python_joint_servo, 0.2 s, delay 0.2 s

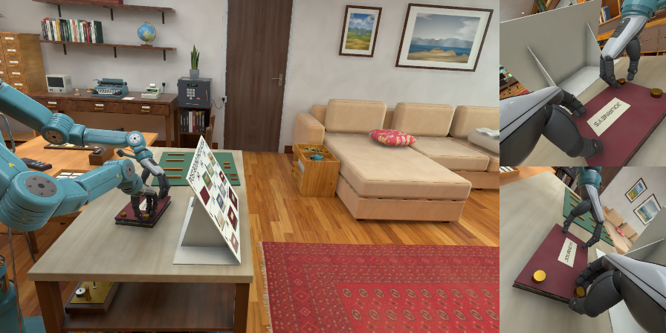R joints 45 40 -64 98 40 -51 21, 491 -150 841, 0 -2 -100, 83 56 -1, 26, tips 15 26 125, 24 67 126, 7 68 125. L joints 49 2 -36 48 63 -58 -30, 552 -7 842, -21 -27 -94, -66 74 -6, 59, tips 18 -10 124, 21 -83 125, 5 -84 125. Torso joints 358. Base. Camera 293 -1109 1388, 49 79 -36, 86 -51 6
right.servo_j([0.786, 0.702, -1.117, 1.709, 0.692, -0.889, 0.370])
right.gripper.move(0.026)
right.move_thumb(0.015, 0.026, 0.125)
right.move_index(0.024, 0.067, 0.126)
right.move_middle(0.007, 0.068, 0.125)
left.servo_j([0.859, 0.040, -0.631, 0.845, 1.094, -1.009, -0.520])
left.gripper.move(0.059)
left.move_thumb(0.018, -0.010, 0.124)
left.move_index(0.021, -0.083, 0.125)
left.move_middle(0.005, -0.084, 0.125)
torso.move(0.358)
base.move(0.000, 0.000, 0.000)

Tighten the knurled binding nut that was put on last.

right.servo_j([0.972, 0.664, -1.222, 1.391, 1.522, -0.887, -0.806])
right.gripper.move(0.027)
right.move_index(0.024, 0.068, 0.126)
left.servo_j([0.856, 0.037, -0.630, 0.826, 1.096, -1.003, -0.535])
left.move_thumb(0.015, -0.010, 0.124)
left.move_index(0.021, -0.084, 0.125)
left.move_middle(0.004, -0.083, 0.125)
